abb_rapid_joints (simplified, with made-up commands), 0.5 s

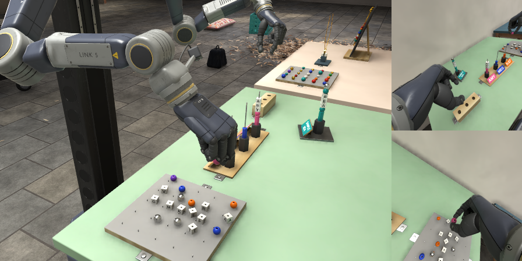R joints 60 47 -72 79 45 -57 11, 578 -298 137, 0 13 -99, 100 1 0, 4, tips 15 32 125, 16 58 125, 6 44 73, -10 41 64, -22 39 58. L joints 68 24 -35 95 62 -92 -30, 451 301 205, 1 -41 -91, -93 33 -15, 18, tips 15 -23 124, 15 -71 126, 6 -43 74, -10 -40 66, -21 -39 59. Torso joints 704. Base. Camera 824 -792 487, -45 76 -47, 86 51 0
T_ROB_R: MoveAbsJ [60.0,46.8,-72.5,78.5,45.1,-56.7,11.3], v10, fine, tool0;
T_ROB_R: g_MoveTo 4.5;
T_ROB_R: Set_thumb [15.0,31.8,124.5];
T_ROB_R: Set_index [15.7,58.5,125.4];
T_ROB_R: Set_middle [6.1,44.1,72.6];
T_ROB_R: Set_ring [-10.2,40.6,64.2];
T_ROB_R: Set_little [-21.6,39.0,58.4];
T_ROB_L: MoveAbsJ [67.5,24.0,-35.2,94.7,61.9,-91.8,-30.4], v10, fine, tool0;
T_ROB_L: g_MoveTo 18.5;
T_ROB_L: Set_thumb [15.2,-23.4,124.2];
T_ROB_L: Set_index [15.3,-70.5,125.6];
T_ROB_L: Set_middle [6.3,-43.2,74.1];
T_ROB_L: Set_ring [-9.8,-40.0,66.2];
T_ROB_L: Set_little [-21.1,-38.8,59.5];
Set_torso [704.2];
Set_base [0.0,0.0,0.0];

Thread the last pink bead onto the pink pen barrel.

T_ROB_R: MoveAbsJ [50.0,44.3,-74.0,90.8,31.5,-65.7,32.1], v300, fine, tool0;
T_ROB_R: g_MoveTo 1.2;
T_ROB_R: Set_thumb [15.0,34.1,123.4];
T_ROB_R: Set_index [15.8,56.7,124.9];
T_ROB_R: Set_middle [6.0,43.9,72.3];
T_ROB_R: Set_ring [-10.3,40.8,64.1];
T_ROB_R: Set_little [-21.4,39.0,58.3];
T_ROB_L: MoveAbsJ [67.5,24.0,-35.2,94.7,62.0,-91.8,-30.4], v10, fine, tool0;
T_ROB_L: g_MoveTo 18.1;
T_ROB_L: Set_thumb [15.1,-23.0,124.1];
T_ROB_L: Set_index [14.9,-69.9,124.8];
T_ROB_L: Set_middle [6.3,-43.3,74.3];
T_ROB_L: Set_ring [-9.9,-40.0,65.9];
T_ROB_L: Set_little [-20.8,-38.8,59.5];
Set_base [0.1,0.0,0.0];
